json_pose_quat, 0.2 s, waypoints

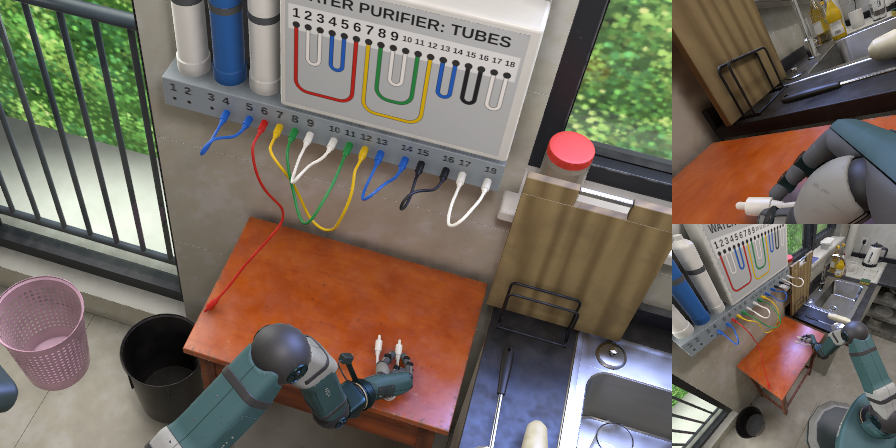R 627 -259 15, 89 19 -42, 20 -98 -3, 2, tips 15 34 125, 17 57 126, 7 44 69. Base. Camera -333 -455 1649, 59 22 -78, 40 -91 4
{"arm": {"position": [0.627, -0.259, 0.015], "rotation": [0.065, -0.838, -0.075, -0.536], "gripper": 0.002, "thumb": [0.015, 0.034, 0.125], "index": [0.017, 0.057, 0.126], "middle": [0.007, 0.044, 0.069]}, "base": [0.000, 0.000, 0.000]}

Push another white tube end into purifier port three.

{"arm": {"position": [0.627, -0.259, 0.027], "rotation": [0.067, -0.838, -0.076, -0.536], "gripper": 0.000, "thumb": [0.016, 0.044, 0.121], "index": [0.018, 0.046, 0.122], "middle": [0.007, 0.044, 0.066]}}
